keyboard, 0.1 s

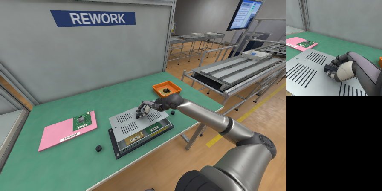R -20 407 335, -58 76 -29, -45 -1 89, 10, tips 12 28 104, 20 50 105, 5 51 104, -9 36 47. Base. Camera 1306, 0 63 77, 100 0 0

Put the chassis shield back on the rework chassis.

> d2 f2 s4 x10
